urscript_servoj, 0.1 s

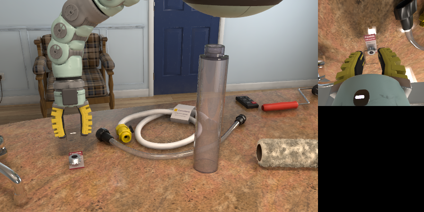R joints 94 30 10 -8 13 -22 -125, 158 -436 70, 24 1 -97, -8 100 -1, 33. Torso joints 777. Camera 839 -372 403, -91 19 -38, 20 98 1
servoj([1.6409, 0.5269, 0.1738, -0.1430, 0.2347, -0.3756, -2.1827])
rq_move(160)
set_torso([0.777])

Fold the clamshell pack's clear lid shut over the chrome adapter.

servoj([1.6583, 0.5065, 0.1722, -0.1102, 0.2810, -0.4108, -2.2021])
rq_move(168)
